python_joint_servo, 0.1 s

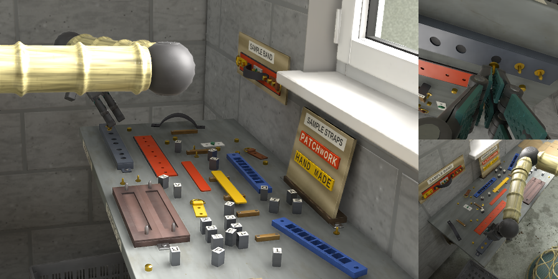R joints 88 11 84 116 -121 -97 113, 607 171 67, 49 -7 -87, 14 99 0, 4. Torso joints 498. Camera 88 -1552 612, 41 86 -32, 91 -42 4
arm.servo_j([1.544, 0.189, 1.475, 2.029, -2.118, -1.699, 1.968])
arm.gripper.move(0.004)
torso.move(0.498)

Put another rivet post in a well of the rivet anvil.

arm.servo_j([1.541, 0.188, 1.469, 2.023, -2.122, -1.693, 1.967])
arm.gripper.move(0.000)
